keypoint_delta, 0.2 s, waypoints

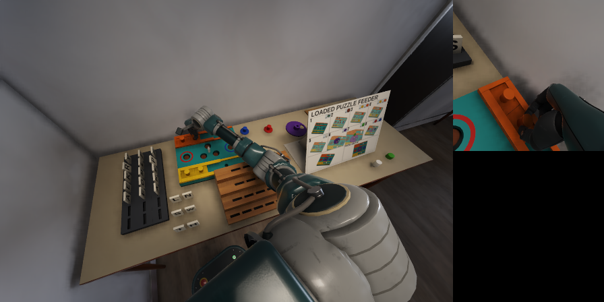R -168 635 544, 0 100 1, -62 0 78, 7, tips 15 31 124, 16 61 125, 6 45 62, -10 43 56, -22 41 51. Base. Head -35 54. Camera 691, 0 82 58, 100 0 0

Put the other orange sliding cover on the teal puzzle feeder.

R499501500503500496497500503t500497500i500503500m500500500r500499500l501500500 B500500500 E501500
